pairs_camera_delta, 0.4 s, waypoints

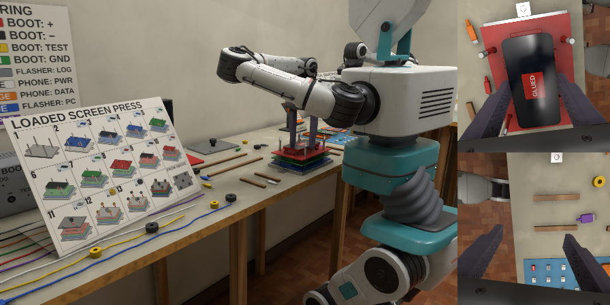R 459 -119 1306, 1 96 28, -56 -23 79, 91. L 258 -34 1197, 1 96 28, 70 19 -69, 68. Base. Camera 390, -1 -96 -28

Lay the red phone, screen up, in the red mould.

L: position x=+1 y=+4 z=+1 grip=-8 | base forward=+0 left=+0 turn_left=+0.0
